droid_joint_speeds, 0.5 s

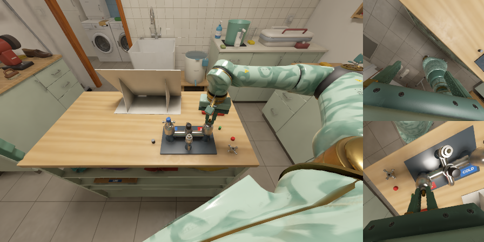R joints 89 69 -88 123 -128 106 60, 391 -307 143, 0 0 -100, 63 78 0, 14. L joints 102 63 -77 114 150 -133 102, 413 303 281, 0 0 -100, 0 -100 0, 110. Torso joints 354. Base. Head -27 48. Camera 131 -36 538, 59 -30 -75, -45 -89 0

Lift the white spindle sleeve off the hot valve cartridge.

[0.09, 0.05, 0.13, -0.18, 0.03, 0.20, 0.35, 1.00, 0.00, 0.00, 0.00, 0.00, 0.00, 0.00, 0.00, 0.00, 0.000, 0.000, 0.000, 0.000, 0.00, 0.00]
